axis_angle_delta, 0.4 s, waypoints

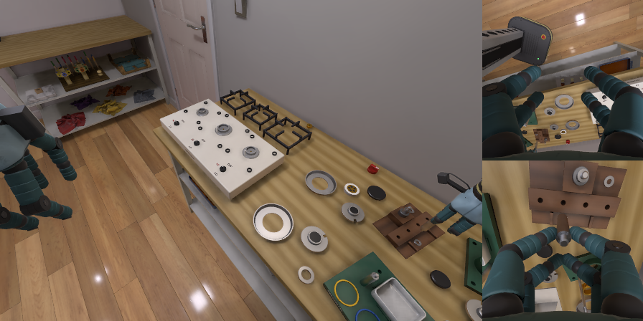R 352 -565 136, 1 -2 -100, 47 -88 2, 11, tips 19 -12 130, 19 14 131, -19 6 128, -19 -5 128. L 303 239 427, 0 0 -100, 94 33 0, 49, tips 19 33 131, 19 -33 131, -19 -33 131, -19 33 131. Base. Head -4 48. Camera 131 -6 666, 67 -4 -74, -6 -100 0

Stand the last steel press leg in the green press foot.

right position: -6.9 10.9 0.4; rotation: 0.01 -0.01 1.00 30.0; gripper: 0.0; thumb: 0.0 1.3 -0.6; index: 0.0 -2.2 -1.1; middle: 0.0 -1.2 -0.7; ring: 0.0 1.2 -0.7
left position: 0.0 0.0 0.0; rotation: -0.59 -0.81 0.07 0.1; gripper: 5.0; thumb: 0.0 0.0 0.0; index: 0.0 0.0 0.0; middle: 0.0 0.0 0.0; ring: 0.0 0.0 0.0
base: 0.0 0.0 0.0
